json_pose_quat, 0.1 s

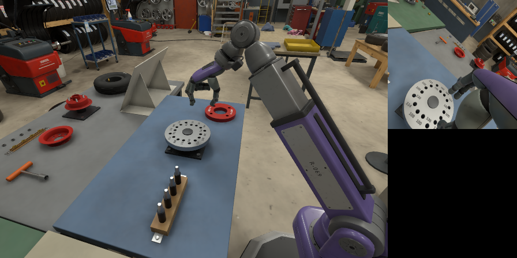R 522 -200 194, 0 0 -100, 100 1 0, 50, tips 15 15 122, 23 81 123, 6 79 123, -9 32 78, -19 32 71. Camera 441 361 492, 16 -79 -59, -98 -19 -1
{"arm": {"position": [0.522, -0.200, 0.194], "rotation": [0.001, 0.703, 0.712, -0.002], "gripper": 0.050, "thumb": [0.015, 0.015, 0.122], "index": [0.023, 0.081, 0.123], "middle": [0.006, 0.079, 0.123], "ring": [-0.009, 0.032, 0.078], "little": [-0.019, 0.032, 0.071]}}

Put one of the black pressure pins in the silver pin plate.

{"arm": {"position": [0.533, -0.140, 0.187], "rotation": [0.000, 0.701, 0.713, -0.001], "gripper": 0.048, "thumb": [0.015, 0.018, 0.122], "index": [0.023, 0.079, 0.123], "middle": [0.006, 0.076, 0.123], "ring": [-0.009, 0.031, 0.077], "little": [-0.018, 0.032, 0.070]}}
